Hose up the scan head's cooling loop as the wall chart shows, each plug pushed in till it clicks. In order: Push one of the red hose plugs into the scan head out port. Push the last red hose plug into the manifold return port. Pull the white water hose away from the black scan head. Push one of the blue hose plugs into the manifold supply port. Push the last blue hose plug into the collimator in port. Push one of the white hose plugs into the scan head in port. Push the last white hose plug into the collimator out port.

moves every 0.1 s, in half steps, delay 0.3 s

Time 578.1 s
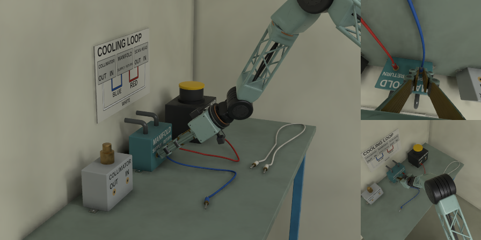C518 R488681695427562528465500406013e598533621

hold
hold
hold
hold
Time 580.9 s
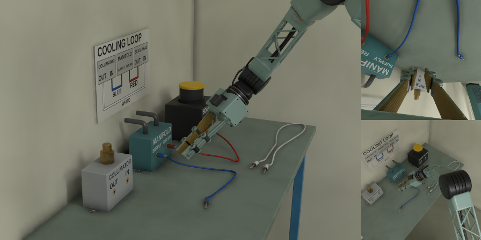C518 R508669666434566463550501413028e613529630

R534502432499438497500
R534502432500438496500
R531504435500438496500
R531504435499440497500
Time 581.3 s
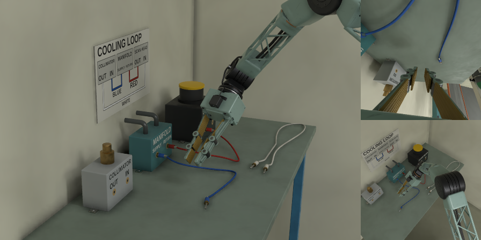C518 R515669652457568440582502443028e608535631

R527516446499448497500
R519530460499458497500
R513534475499470497500
R505532487499484497500
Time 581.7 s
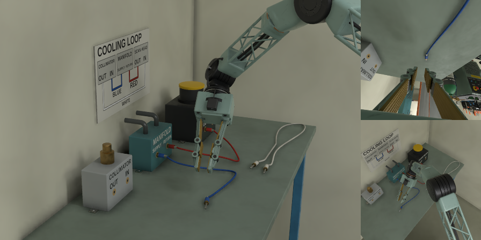C518 R522669638486570430598501482028e599541627

R503522495499494497500
R501510498498498499500
hold
hold
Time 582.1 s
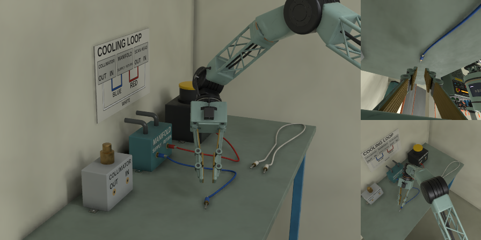C518 R524676634499570428600500499028e592547625

R498502499
R498510499500502500500
R498520499500506500500
R499534497502510501500
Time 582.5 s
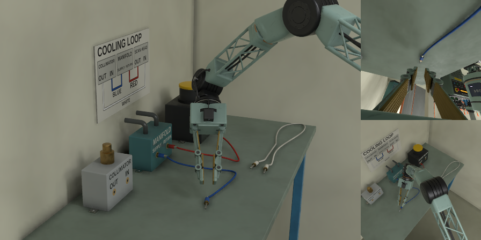C518 R524676634500569428600500500028e591549626

R498542499502514501500
R500542500
R500536500502506501500
R498530499
